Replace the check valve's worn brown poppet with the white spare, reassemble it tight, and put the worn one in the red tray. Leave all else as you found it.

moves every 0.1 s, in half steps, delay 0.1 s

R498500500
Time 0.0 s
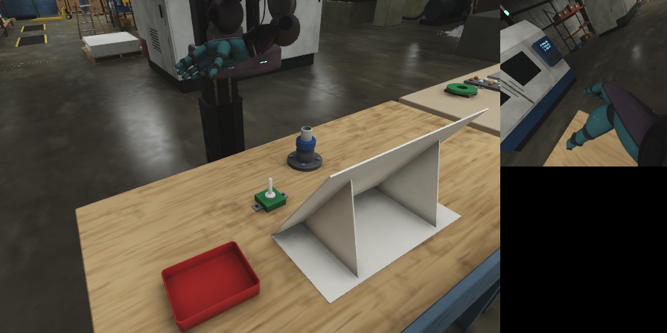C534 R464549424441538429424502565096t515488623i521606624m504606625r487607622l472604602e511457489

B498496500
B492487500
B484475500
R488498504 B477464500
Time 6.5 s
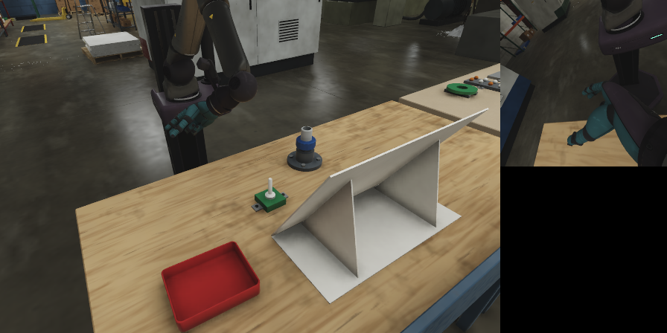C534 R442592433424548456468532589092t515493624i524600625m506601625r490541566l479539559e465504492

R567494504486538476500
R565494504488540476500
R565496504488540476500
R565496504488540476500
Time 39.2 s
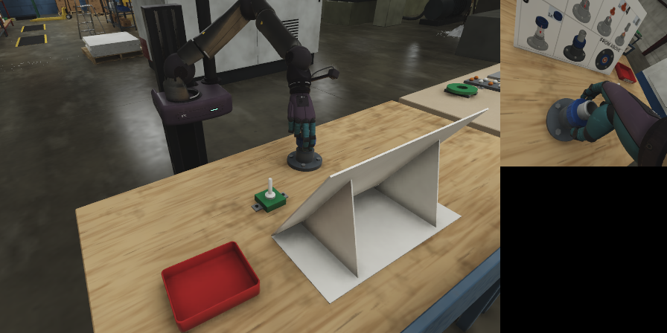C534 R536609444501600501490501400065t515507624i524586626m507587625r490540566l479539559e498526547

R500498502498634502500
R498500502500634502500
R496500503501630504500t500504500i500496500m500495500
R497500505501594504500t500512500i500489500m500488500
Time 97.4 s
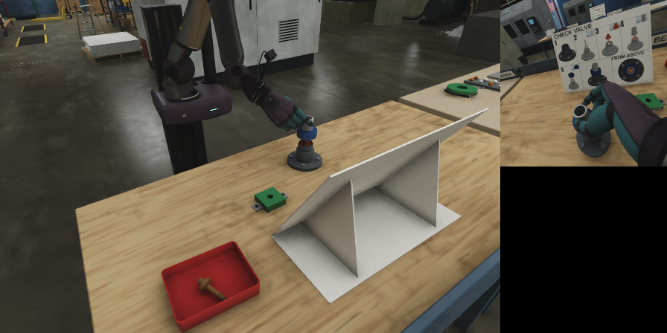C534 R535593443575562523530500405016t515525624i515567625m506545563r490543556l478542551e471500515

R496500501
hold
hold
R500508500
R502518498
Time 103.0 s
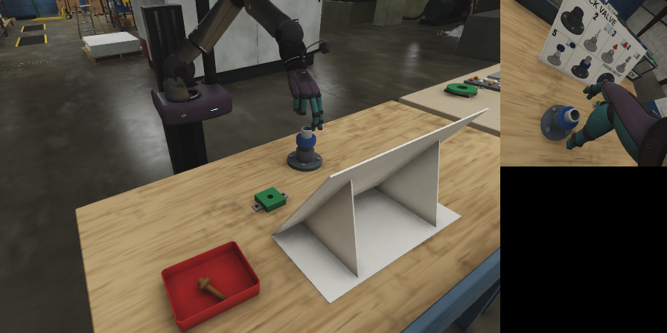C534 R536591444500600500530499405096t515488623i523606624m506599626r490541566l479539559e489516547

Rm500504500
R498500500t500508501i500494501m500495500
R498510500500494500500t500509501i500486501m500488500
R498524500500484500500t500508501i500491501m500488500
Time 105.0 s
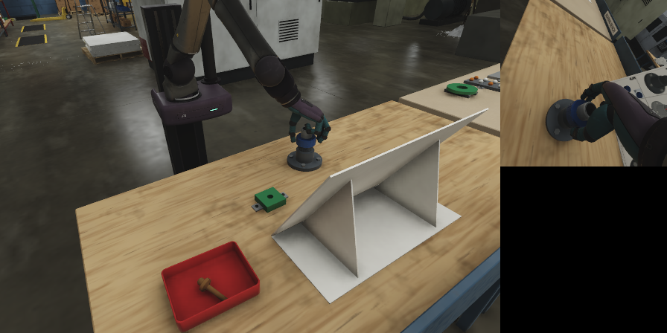C534 R536607444499600499599501512064t515507624i524586625m506586625r490540566l478539560e467504495

R494500501502460500500
hold
Rt500507500i500493500m500493500
Rt500512500i500488500m500488500
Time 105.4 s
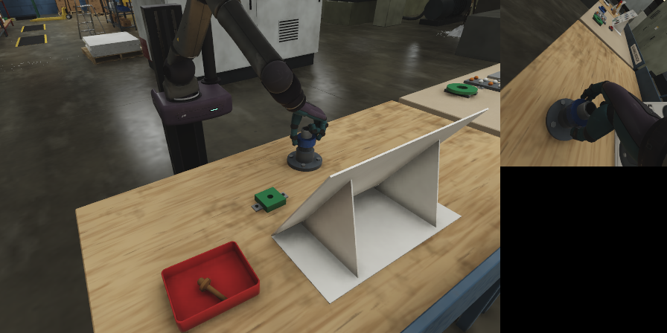C534 R536607444500600500590500544064t515507624i524586625m506586625r490540566l478539560e468508488

Rt500512500i500488500m500488500
Rt499500500i500500499m500500499
Rt500506500i500499500m500498499r500500499l501500499
Rt500512498i499496499m500496498r500500497l501500497
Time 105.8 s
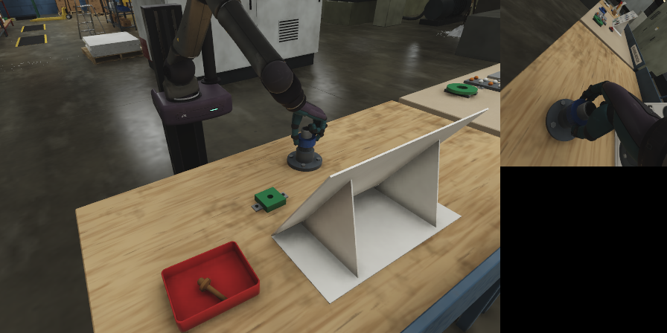C534 R536607444500600500590500544054t515512625i524580625m506580626r490540566l478539560e468508488

Rt501515498i499493499m500493498
Ri499493499r500500497l501500497
Rt501514498i499491499m500491498r500500497l501500498
Rm500491499r500500497l500500498
Rr500500497l500500498
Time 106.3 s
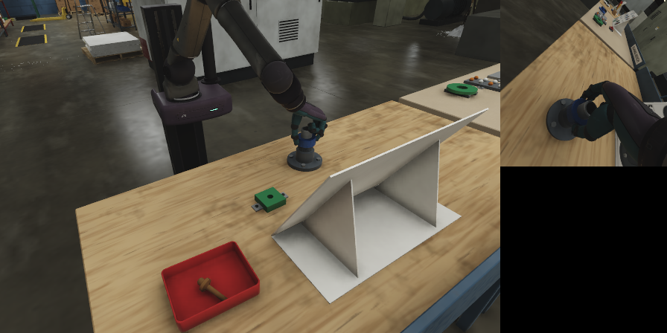C534 R536608444500600500590500544052t515514624i524580625m506580625r490540562l479539556e468508488

hold
Rt501515498r500501497l500501498
R498498500500528500500
R498498500500572500500e490468550
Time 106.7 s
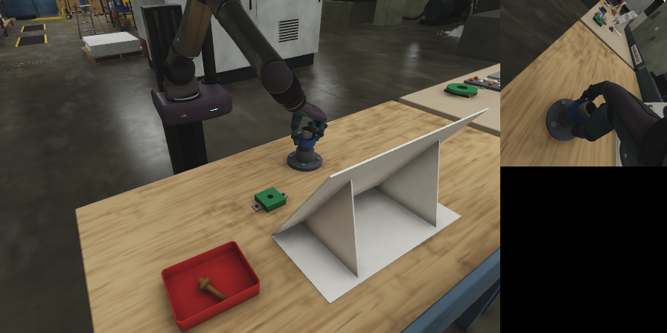C534 R536608444500600500590500544052t515513624i524580625m506580625r490540559l479540554e468508488

R498498500500610500500r499501498l500501498
R496498503498628500500
R496498501498624500500
R496498501498610498500i499493499m500493498r500502499e525482597
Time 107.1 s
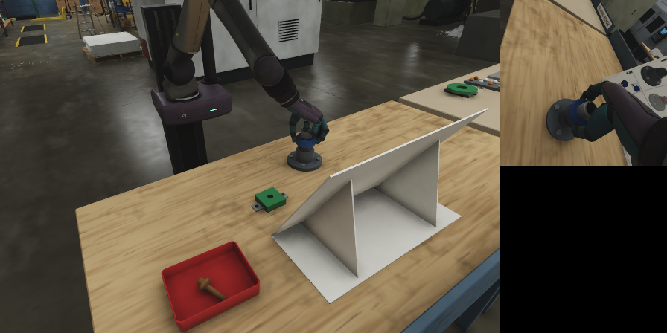C534 R536608444499600500599501485051t515513624i524579625m506579625r490541556l478541552e466502498

R496500501500598498500
R496500501500592500500
R496500501500588500500
R498500500498588500500
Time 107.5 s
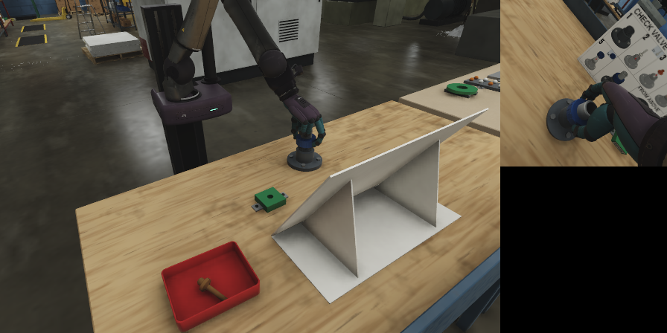C534 R536608444500600501574501432052t515513624i524579625m506579625r490543556l478541551e473501515

R498500500498592500500
R498498500498602502500e630664670
R498496502498612502500
R500496502498624502500
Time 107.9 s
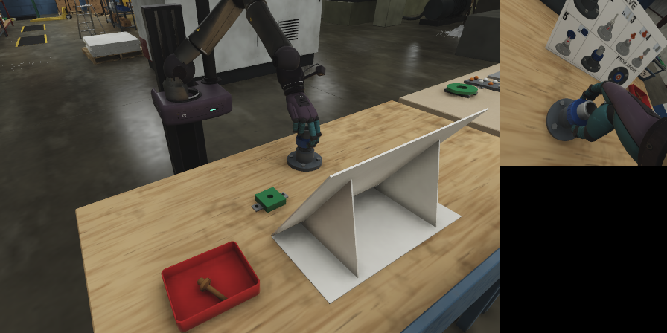C534 R536608444500600502527501404052t516513624i524579625m507579625r490543556l478541551e492516540

R500496502498632502500
R498498500498636502500
R498498500498638502500e558618434
R496498501498638502500
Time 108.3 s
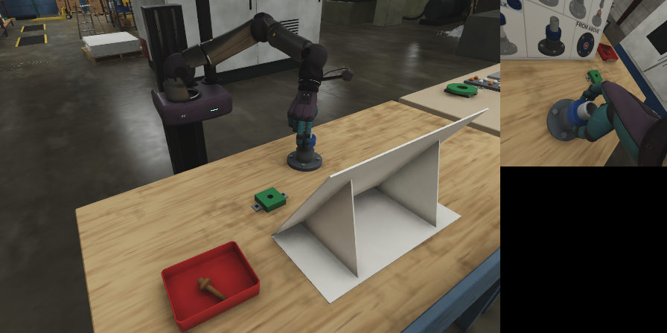C534 R536608444501600501454501411052t513513624i524579625m506580625r490543556l478541551e507546551

R496498501500628502500
R496498501500590502500t505515499
R496498501502548502500
hold
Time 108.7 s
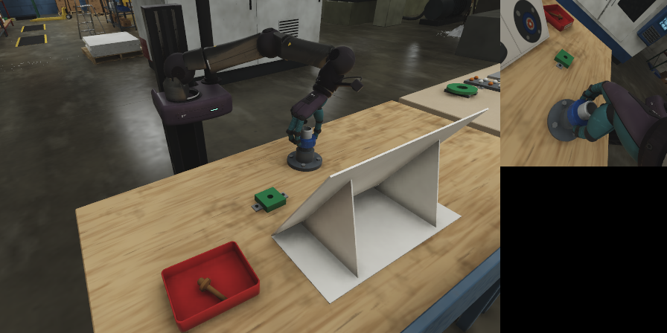C534 R536608444501600499409500458051t513514624i524579625m506580625r490543556l478541551e513557536

hold
hold
R496498501502500502500
Rt502507500i500496500m500496500
R496498501502498502500t500499500i500501500m500501500
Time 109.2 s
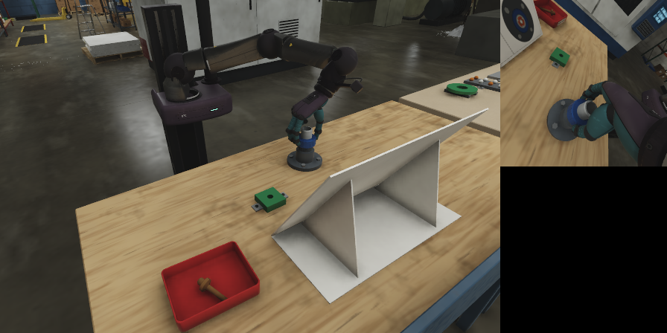C534 R536608444500600499408500462052t515514625i524580625m506580625r490543556l478541551e514558533

Rt500498500i500502500m500502500
R498500498500490500500t500496500i500504500m500504500
R498500500500456500500t500494500i500506500m500506500r500498502l500499502e495498545
R496500501500414500500i500504500m500504500r500499504l501497503
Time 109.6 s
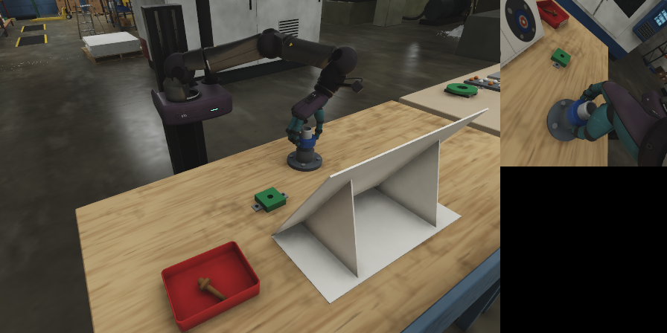C534 R536608444500600499409500458058t514510625i524583625m506584625r490543556l478541551e514557533

R496498503500384500500t500498500r500497504l501498505
R494498503500372502500r500499506e461436597
R494498503498368502500r500500504
R496500503498368500500t501500500r500500504l500500502
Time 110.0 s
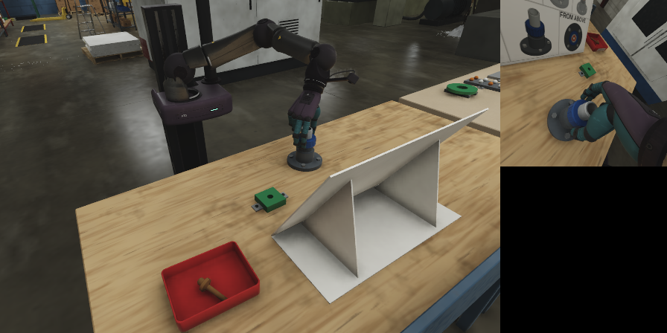C534 R536608444501600501453501412064t514507625i524586625m506587625r490540562l479539556e510551548

R496500503498372500500l500500502
R494500501498376500500r500500502e406322432
R494500501498388500500r500500502l500500502
R496498503498398498500
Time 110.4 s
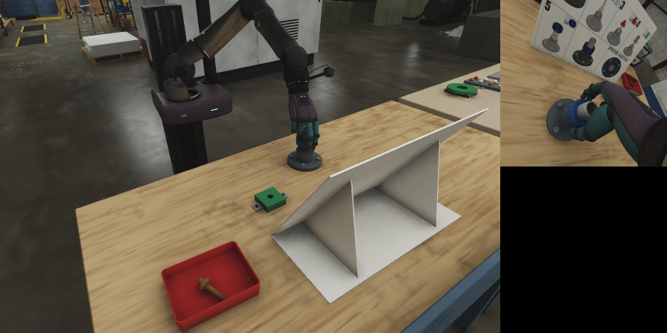C534 R536608444499600502525502403064t515507625i524586625m506587625r490540565l478539558e498527548

R498496502498406498500
R498492502497412496500
R500490502497414496500
R500490502499414496500e416468378
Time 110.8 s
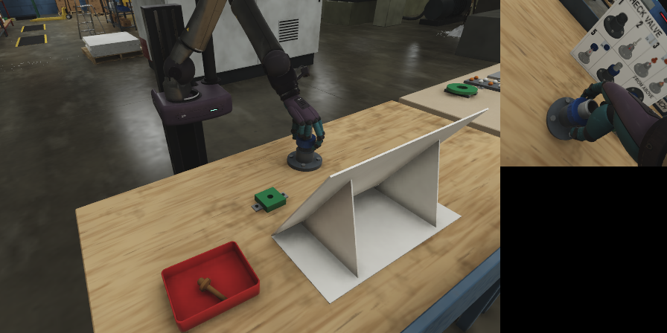C534 R535609444499600501572501430064t515507625i524586625m506587625r490540566l478539560e479504522

R500490502500402498500e442492392
R500492502500388498500e466510398
R500494500502376498500e486528399
R498496500502370498500
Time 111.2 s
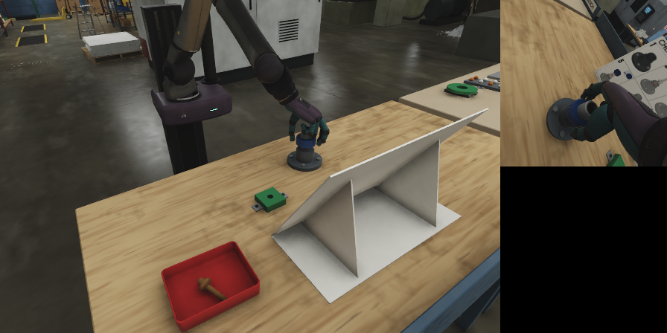C534 R536608444499600499598501482064t515507625i524586625m506587625r490540566l478539560e467501503

R498498500504368497500
R496498501504368499500
R494500501502368500500e542578420
R494500499502368502500
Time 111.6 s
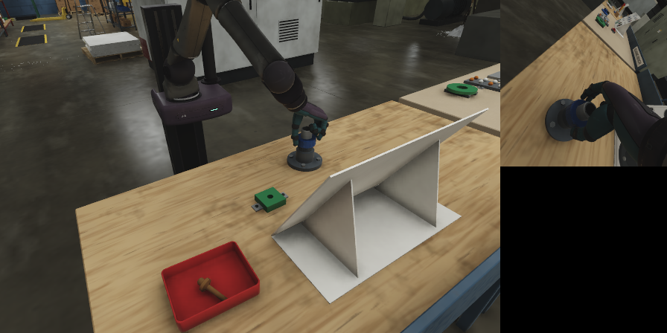C534 R537608444500600499583501555064t515507625i524586625m506587625r490540566l478539560e469508487

R494500501502368502500
R494500501502370502500t500501500i500497500m500498500
R494500501502400502500t500511500i500487500m500488500
R494500501502442502500
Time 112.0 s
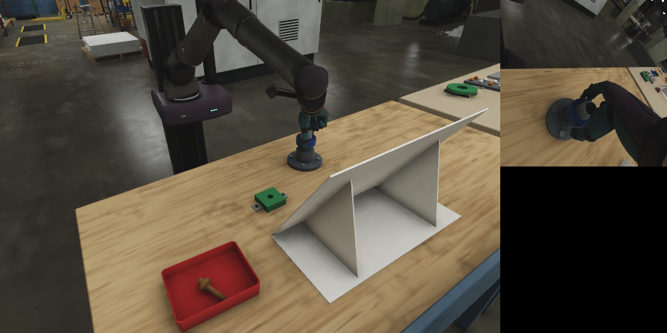C534 R536608444501600499522501598063t515508625i524584625m506586625r490540566l478539560e477522477

R496498501500478502500t500510500i500492501m500488500
Rt500501499i499499499m500499499
R496500499500502502500t500507499i499496499m500497498r500500498l501500498
R496500499500506500500t500513498i499493499m500495498r500500497
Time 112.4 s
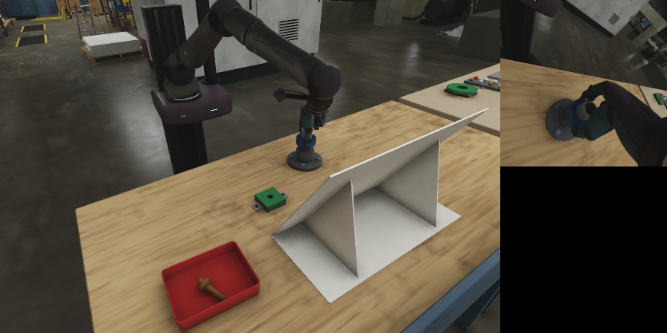C534 R536608444500600500505500600053t515512625i524581626m506579626r490540566l478539560e480527475

R496498499500536500500t500514498m500493498l501501497e489478510
R496498501500576500500t501514498i499490499m500491498r500500497
R496498501500608500500r500500497l501500497
R496498501500626500500r500500497l500500498
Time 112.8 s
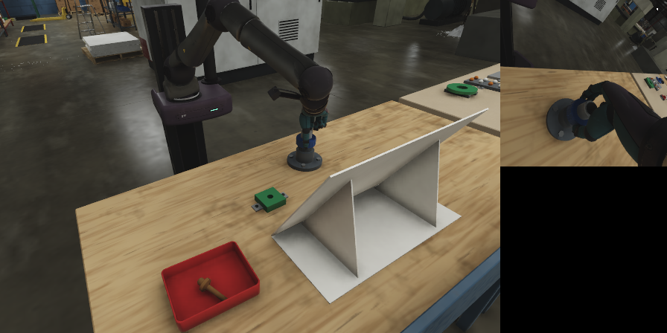C534 R536608444500600500530500595051t514514624i524580625m506579625r490540563l479540556e478524477

R496498501500632500500r500500497l500500498e453418560
R496498501500634500500t503515499m500492499r500500497l500500498
R496498501498634498500
R496498501498632498500m500493499r500501497l500501498
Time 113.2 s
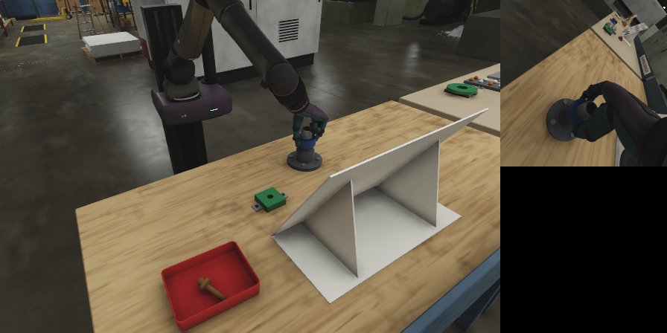C534 R536608444499600500588500548051t514513624i524579625m506578625r490540559l479540553e470511485

R494498501498632500500e484448592
R494498501500632500500
R496500503500622498500
R496500503498608498500i499492499r499501499l500501499
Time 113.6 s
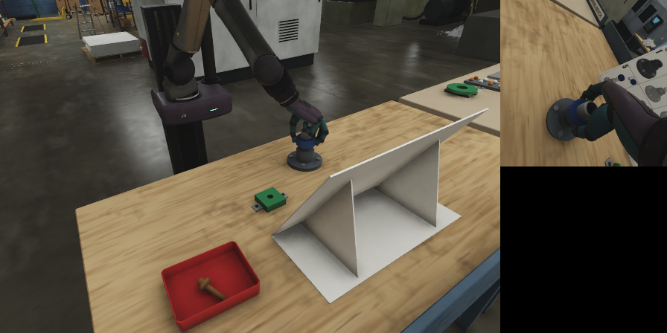C534 R536608444499600501597501474051t515513625i524579625m506578625r490541557l479541552e467501500

R496500503498594500500
R496500503498588500500e593540641
R498500502498588500500
R498500502498588500500
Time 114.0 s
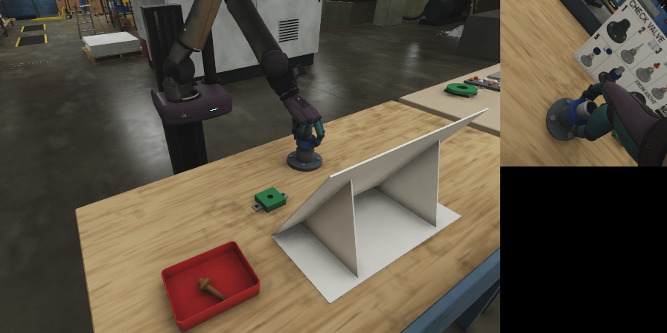C534 R536608444500600501568501426051t516513625i524580625m506579625r490542556l478542551e475502518

R498500502498594500500
R500498502498604500500
R500496502498616500500
R500496502496624501500e594694568
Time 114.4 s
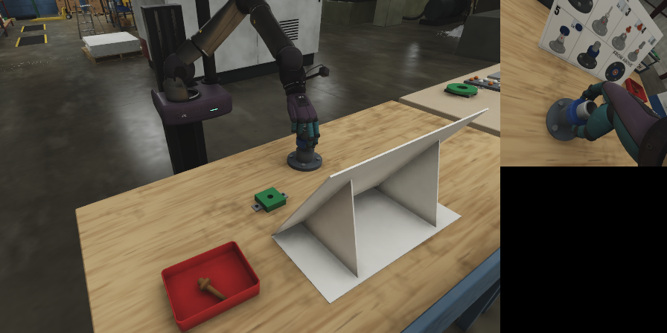C534 R536608444500600502518502402051t516513625i524579625m506578625r490542556l478542551e495521544

R500498502496630503500
R500498502498632502500
R500498502498634502500
R500498500498634502500e538570393
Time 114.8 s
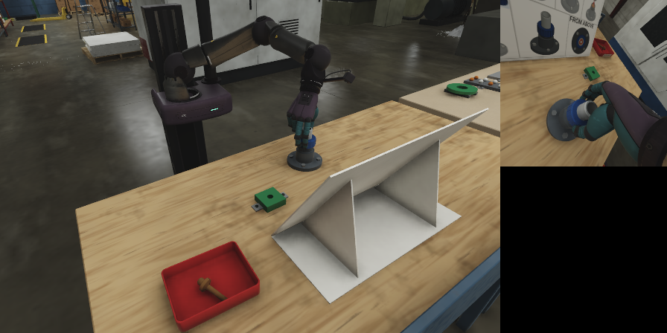C534 R536608444501600501446501416051t513513625i524579625m506578625r490542556l478542551e509549550

R498498500498614502500
R498498500500572502500
R498498500500534502500t506515498r500501500
hold
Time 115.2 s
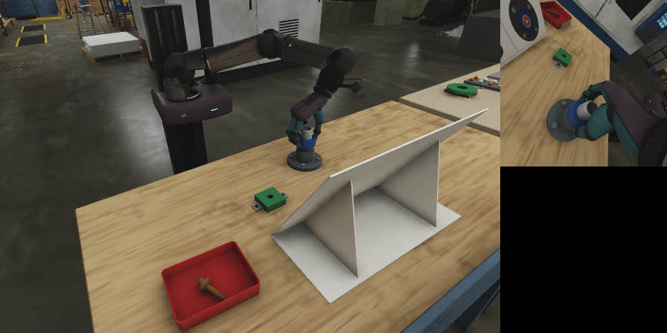C534 R536608444500600500409500460051t513513625i524579625m506579626r490542556l478542551e514558535

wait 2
Rt504512499i499494500m500494499
R500498500500498500500t502505500i500498500m500498500
Rt500499500i500501500m500501500
R498498500500490500500t500497500i500503500m500503500
